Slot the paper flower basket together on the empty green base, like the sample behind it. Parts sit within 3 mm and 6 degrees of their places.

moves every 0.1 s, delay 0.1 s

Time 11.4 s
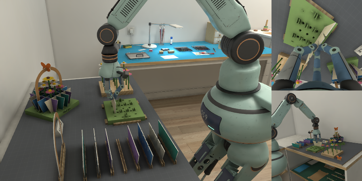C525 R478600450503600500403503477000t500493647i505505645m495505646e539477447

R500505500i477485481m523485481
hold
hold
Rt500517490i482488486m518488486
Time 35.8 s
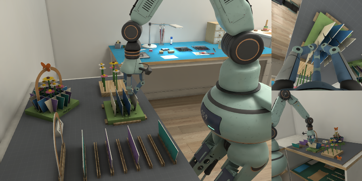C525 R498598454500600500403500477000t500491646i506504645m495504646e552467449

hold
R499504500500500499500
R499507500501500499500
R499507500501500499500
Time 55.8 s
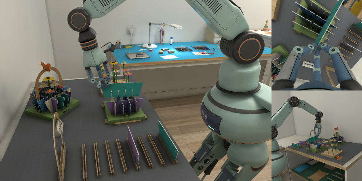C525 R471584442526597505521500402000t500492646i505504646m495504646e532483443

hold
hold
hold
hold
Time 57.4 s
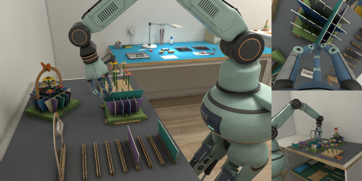C525 R472596444529595509523502403000t500492646i505504646m495504646e527489442

R500513500
R500511500
R500506500
hold
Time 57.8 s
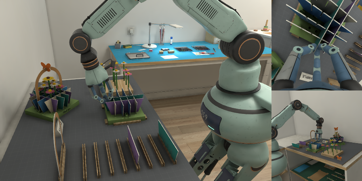C525 R472601444529595509523502403000t500492646i505504646m495504646e525492442

hold
R500501500t500517490i479487484m520488485
Rt500506497i492495496m507496496
Rt500499500i501500500m499500500
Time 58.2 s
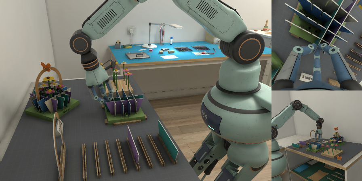C525 R472602444529595509523502403000t500492646i505504646m495504646e525492442

Rt500497500i503501500m497501500
Rt500495499i504502499m496502499
Rt500492500i507504500m493503500
Rt500493500i507503500m493503501
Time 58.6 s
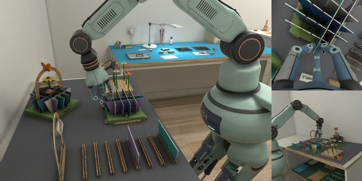C525 R472602444529595509523502403005t500488646i508505646m492506646e525492442

Rt500497500m495502501
R499498500i502501500
R496491499t500501500
R495482498500501500500
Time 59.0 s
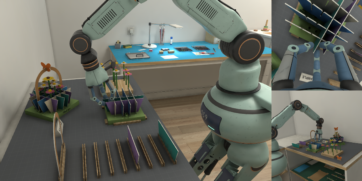C525 R472602444529595509523502403018t500482646i514508646m486508646e525492442

R500476496500507500500
R507474494500513501500
R514480492500516501500
R519486489499518500500
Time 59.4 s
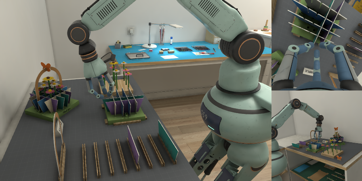C525 R472592442529596506513503401017t500483646i514509646m486508646e528488442

R521492487499519500500
R522495487500519500500
R523498487500518500500
R522500487500518500500
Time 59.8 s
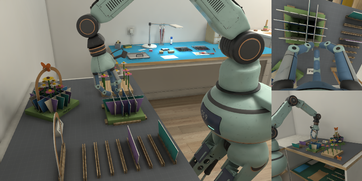C525 R481588436529596498485502401017t500483646i514509646m486508646e535480442

R522501487500518501500
R523502487499518501500
R523503487499518500500
R522504487500518500500
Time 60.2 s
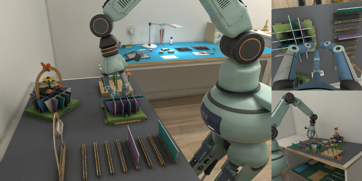C525 R491588430526596490458502409017t500483646i514509646m486508646e542474442

R522505487500519500500
R522505487500519500500
R522505487499518501500
R523506487499518501500
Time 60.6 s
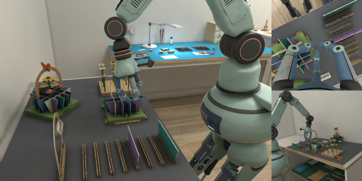C525 R500591424522596484434502425017t500483646i514509646m486508646e549470441

R522507487500518500500
R522507487500518500500
R522508487499518501500
R522509487499518501500
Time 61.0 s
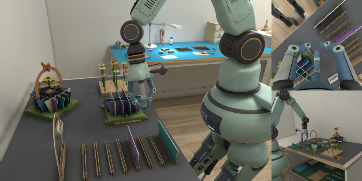C525 R510594418515596479416501446017t500483646i514509646m486508646e555466440

R522509487500518500500
R521510487500517500500
R517511490500512500500
R512510493500507500500
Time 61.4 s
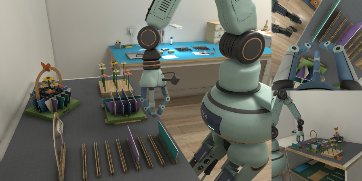C525 R519598412508597475404500471017t500483646i514509646m486508646e559464439

R506506497
R502502499
hold
hold
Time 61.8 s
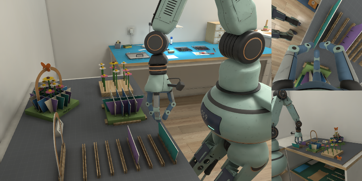C525 R522601410506597475403500477017t500483646i514509646m486508646e559464438

hold
R500507500
R500513500
R500514500
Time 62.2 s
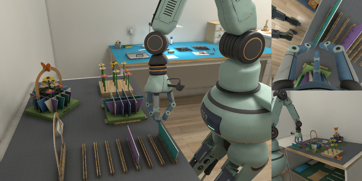C525 R522602410506597475403500477017t500483646i514509646m486508646e558465437

R500511500
R500506500
hold
hold
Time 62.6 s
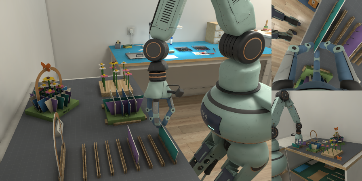C525 R522607410506597475403500477017t500483646i514509646m486508646e554467436

Rt500504500i496498500m504498500
hold
Rt500504500i496497500m504497500
Rt500504500i496497500m504497500
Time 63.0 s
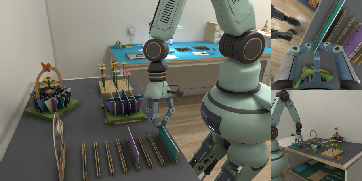C525 R522607410506597475403500477012t500486646i512507647m488507647e554467436

Rt500504500i496497500m504497500
Rt500504500i496497500m505497500
Rt500499500i495497500m505497500
Rt500504498i495497497m506497497
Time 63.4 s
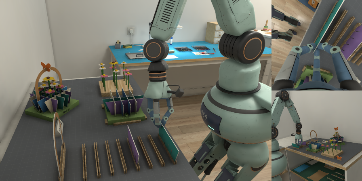C525 R522607410506597475403500477004t500489647i508505647m492505647e554467436

Rt500514493i485491489m515491489
Rt500522487i476486479m524486479
R500499500t500523485i474485477m526485476
R500491500500499500500i474485478m526484477
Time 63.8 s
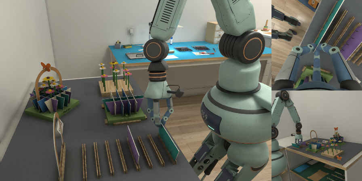C525 R522607410506597475403500477000t500491646i506503646m495504646e554467436

R499481501500497500500t500522486
R494476504500491500500
R489475508500485500500
R484479511500483500500
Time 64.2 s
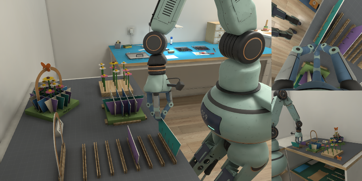C525 R522600410508597475405500470000t500491646i505503645m495503646e559464438

R481483513500482500500
R480486514500482500500
R480488515500482500500
R479490516501482500500
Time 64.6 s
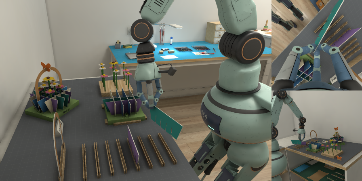C525 R514591416514597478416500446000t500491646i505503645m495503646e559463441

R478491516501482500500
R478492515500482500500
R478493516500482500500
R478494516501482500500
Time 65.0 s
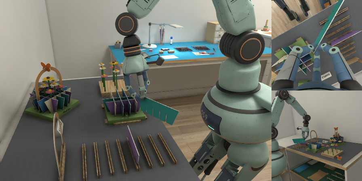C525 R505587423519597483434500425000t500491646i505503645m495503646e555466442

R478495515501482500500
R478496516500482500500
R478496516500482500500
R478496516500482500500
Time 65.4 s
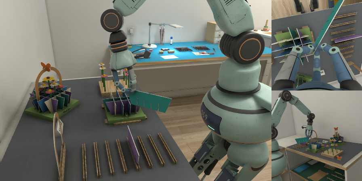C525 R495585431524596489457500409000t500491646i505503645m495503646e548470443

R477497516500482500500
R477498516501482500500
R478498516501482500500
R478499516500482501500
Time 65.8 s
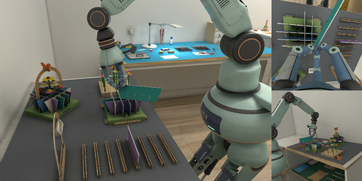C525 R486583439526596496484500401000t500491646i505503645m495503646e541475444

R478500516500482501500
R478501516501483500500
R478502516501484500500
R482505513500488500500
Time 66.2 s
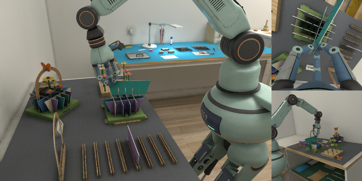C525 R476583446526596503512500401000t500491646i505503645m495503646e535480445

R487506510500494500500
R493504505500498501500
hold
hold
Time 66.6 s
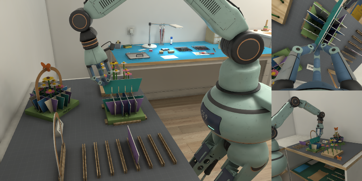C525 R470585451526596506523500403000t500491646i505503645m495503646e531484446

hold
hold
hold
hold
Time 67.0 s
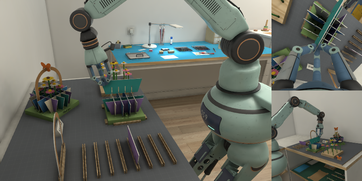C525 R470585451525597506523500403000t500491646i505503645m495503646e531484446

R500505500501499499500
R500511499503499498500
R500513499502500498500
R500513500
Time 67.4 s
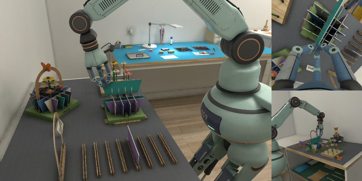C525 R470587451527596508524501403000t500491646i505503645m495503646e530486446

R500513501
R500514500
R500514500
R500513500
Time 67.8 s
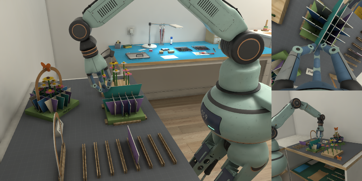C525 R470593451528596508524501403000t500491646i505503645m495503646e527488446

R500513500
R500513500
R500513500
R500511500
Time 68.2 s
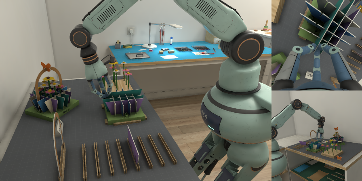C525 R470599451528596508524501403000t500491646i505503645m495503646e525491445

R500507500
hold
hold
Rt500511494i486492490m514492490
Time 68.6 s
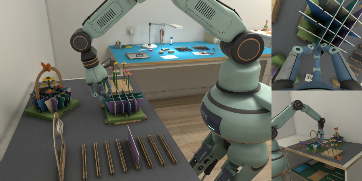C525 R470602451527596508524502403000t500492646i505503645m495503646e524492445

Rt500500499i499500500m501500500
Rt500498500i502501500m498501500
Rt500496500i503502500m497502500
Rt500494500i506503500m493503500
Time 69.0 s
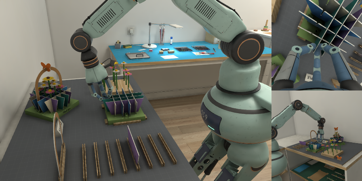C525 R470602451527596508524502403002t500489646i507505646m494505646e524492445

Rt500493500i506503500m493503500
Rt500496501
Rt500499501i503502501
R498495499i502501501
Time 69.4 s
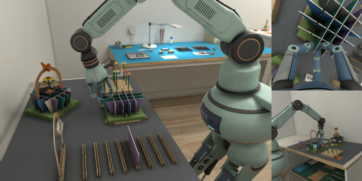C525 R470602451527596508524501403015t500483646i512508646m487508646e524492445

R494486498
R495479497500504500500
R500475494500510499500
R505477490499515499500
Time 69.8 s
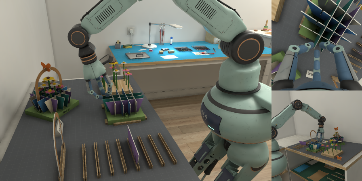C525 R469597450528596507521501402017t500483647i514508647m486508646e525491445

R508483486499518500500
R510490483500518500500
R512494481499518499500
R512497480499518499500
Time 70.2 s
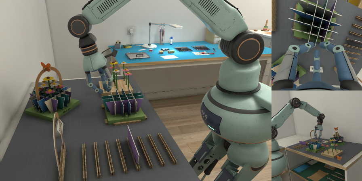C525 R472589444529596500496501400017t500483647i514508647m486508646e529486445

R512499480499519499500
R512500480499519499500
R512501480499518499500
R512503480499518499500
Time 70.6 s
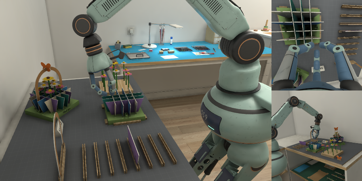C525 R477588434529595491468500405017t500483647i514508647m486508646e533483443

R512504480499518500500
R512504480499518500500
R512504480499518499500
R512505481499518499500
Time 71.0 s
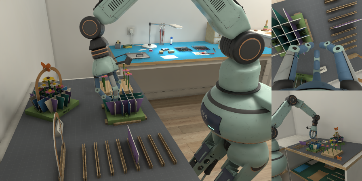C525 R482590425525595482443500418017t500483647i514508647m486508646e536479442

R512506481499519499500
R512506481499518500500
R512507480499518500500
R512508480499518499500
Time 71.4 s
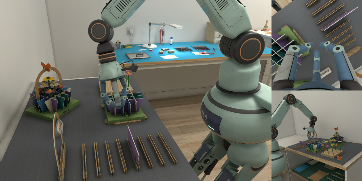C525 R487592416520595475423500437017t500483647i514508647m486508646e540476440

R512508481499518499500
R512509481499519500500
R512510481499519500500
R511511483499515500500
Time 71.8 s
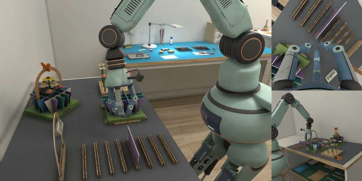C525 R492596407513594469408500461017t500483647i514508647m486508646e543474437

R508511487499510500500
R505509492499505500500
hold
hold
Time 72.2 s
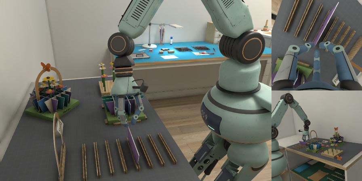C525 R495601401508594467403500477017t500483647i514508647m486508646e543474435

R500500500
hold
hold
hold
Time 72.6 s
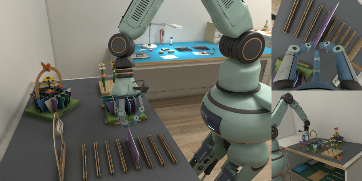C525 R495601401508594467403500477017t500483647i514508647m486508646e543474435

R500507500
R499513499
R499515499
R500513500
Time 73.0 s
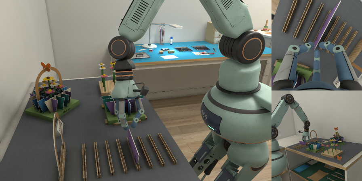C525 R495604401508594466403500477017t500483647i514508647m486508646e542476435

R501507500
hold
R500500500
hold
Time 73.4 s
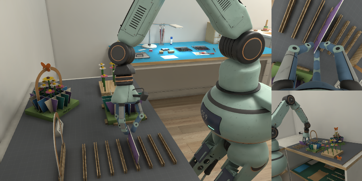C525 R495607401508594466403500477017t500483647i514508647m486508646e540478434

Rt500506500i496497500m503498501
hold
Rt500506500i495497500m504498500
Rt500506500i495497500m505497500
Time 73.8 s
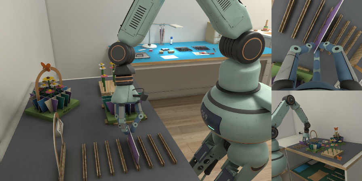C525 R495607401508594466403500477011t500487647i512507647m488507647e539478434

Rt500506500i495497500m505497500
Rt500501499i499499499m505497499
Rm506496499
Rt500511494i488492492m512492492
